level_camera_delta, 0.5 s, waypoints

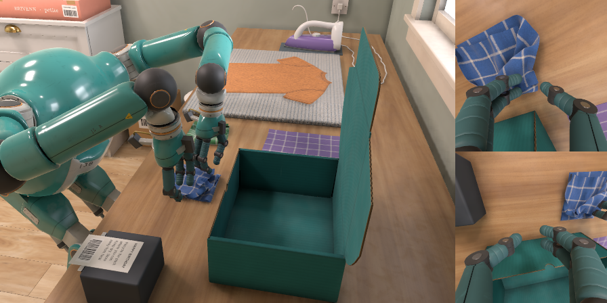R -98 494 660, 10 98 15, 21 -17 96, 27, tips 0 -23 145, 12 21 147, -12 22 146. L -46 577 875, -2 100 -2, 61 3 79, 27, tips 0 22 145, 12 -21 147, -12 -21 147. Base. Camera 1382, 0 53 85, 100 0 0

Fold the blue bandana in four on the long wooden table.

R500500500500500500499t500500500i500500500m500500500 L500521500500500500499t500501500i500500500m500500500 B500500500
